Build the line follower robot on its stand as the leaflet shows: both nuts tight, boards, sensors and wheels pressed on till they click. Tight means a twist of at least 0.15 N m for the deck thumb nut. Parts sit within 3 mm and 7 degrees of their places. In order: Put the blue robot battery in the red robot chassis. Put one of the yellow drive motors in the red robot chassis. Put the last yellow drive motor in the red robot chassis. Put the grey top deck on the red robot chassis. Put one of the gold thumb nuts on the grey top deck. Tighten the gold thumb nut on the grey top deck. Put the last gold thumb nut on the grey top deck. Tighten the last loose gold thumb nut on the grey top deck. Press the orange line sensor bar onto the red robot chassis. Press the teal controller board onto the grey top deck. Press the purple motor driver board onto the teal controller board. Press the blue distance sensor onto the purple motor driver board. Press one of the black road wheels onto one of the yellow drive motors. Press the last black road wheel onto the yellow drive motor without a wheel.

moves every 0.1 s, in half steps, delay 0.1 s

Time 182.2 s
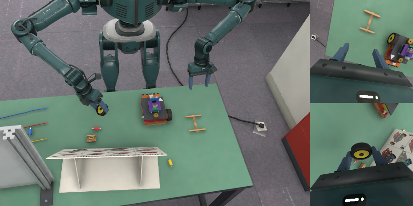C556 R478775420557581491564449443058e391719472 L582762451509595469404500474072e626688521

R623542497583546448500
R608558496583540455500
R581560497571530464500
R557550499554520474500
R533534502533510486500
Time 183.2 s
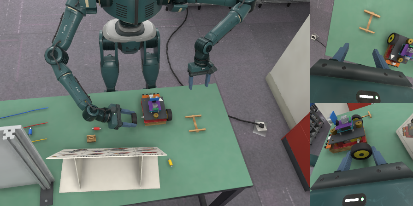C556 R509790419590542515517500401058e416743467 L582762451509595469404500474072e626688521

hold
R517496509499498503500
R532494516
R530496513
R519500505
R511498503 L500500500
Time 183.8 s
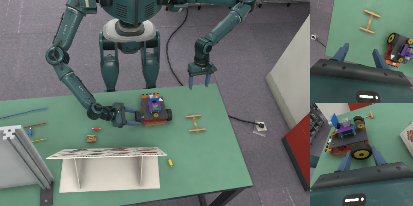C556 R514789421589543516518500402058e418743466 L582762451508595469404500474072e626688521

R509498504
R505498501
R504500500
R504502500
R505502501
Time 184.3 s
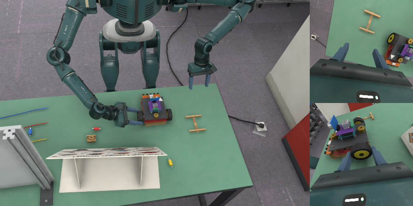C556 R516789421589543516518500402058e419743466 L582762451509595469404500474072e626688521

R511502503
R514500504
R510500501
hold
hold
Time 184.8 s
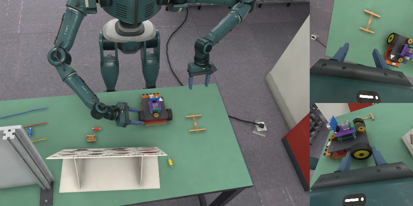C556 R518789421589543516518500402058e420743465 L582762451509595469404500474072e626688521

R503500501
R500500500498500501515
hold
hold
hold
hold
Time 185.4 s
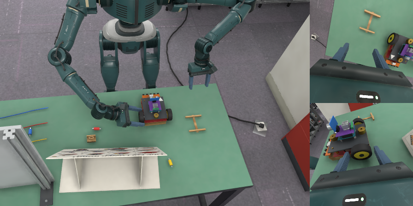C556 R518789422589543516518499402073e420743465 L582762451509595469404500474072e626688521

hold
hold
R490498499
R480492498501502502500
R465482495504504502500
R452474493507506508500
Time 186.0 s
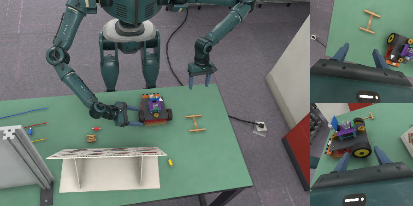C556 R512787421588545515516502401073e416741466 L582762451508595469404500474072e626688521

R438464496517516522500
R428458502525528536500e425414494
R421458506530542545500
R415462509533550550500
R415464512532556548500
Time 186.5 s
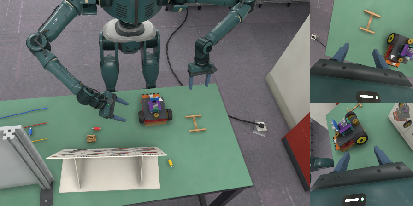C556 R494778422573569504483523404073e398719466 L582762451508595469404500474072e626688521

R412466511527564547500
R407470512521568545500
R403470512518572543500
R400470511511578540500
R398470510503580537500
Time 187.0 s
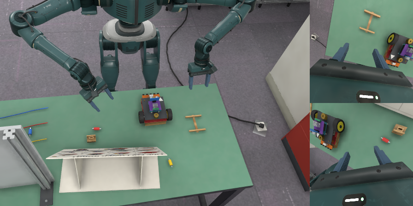C556 R469769426536592483421520442073e387699473 L582762451508595469404500474072e626688521

R404470509497576532500
R417472508493568525500
R438480505492550518500
R463486503495530512500
R482494501499516505500
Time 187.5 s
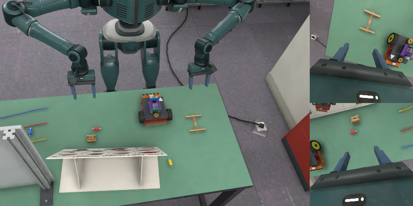C556 R450763428505595468401501489073e382696480 L582762451508595469404500474072e626688521

R493498500499506503500e502492499
hold
hold
hold
hold
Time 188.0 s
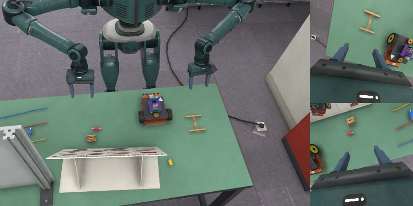C556 R449762428503594467400500492073e382695480 L582762451509595469404500474072e626688521

hold
hold
hold
hold
hold
